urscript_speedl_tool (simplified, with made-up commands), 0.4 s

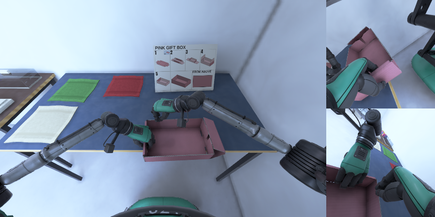R -26 466 352, -22 97 9, -91 -24 34, 0, tips 14 39 125, 21 49 125, 4 49 125, -12 51 122, -27 53 110. L -82 548 253, 4 100 -1, -100 4 0, 4, tips 15 -39 123, 20 -57 124, 5 -57 124, -12 -57 120, -27 -57 108. Base. Head 0 44. Camera 576, 0 74 67, 100 0 0

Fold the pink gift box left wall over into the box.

right: speedl(in_tool([0.033, 0.072, 0.025, 0.00, 0.13, -0.55]), a=5)
right: rq_move(255)
right: set_thumb([0.000, 0.000, -0.002])
right: set_index([0.000, 0.000, 0.000])
right: set_middle([0.000, 0.000, 0.000])
right: set_ring([0.000, 0.000, 0.000])
right: set_little([0.000, 0.000, 0.000])
left: speedl(in_tool([0.000, 0.000, 0.000, 0.00, 0.00, 0.00]), a=5)
left: rq_move(254)
left: set_thumb([0.000, 0.000, 0.000])
left: set_index([0.000, 0.000, 0.000])
left: set_middle([0.000, 0.000, 0.000])
left: set_ring([0.000, 0.000, 0.000])
left: set_little([0.000, 0.000, 0.000])
set_base([0.000, 0.000, 0.000])
set_head([0.00, 0.00])
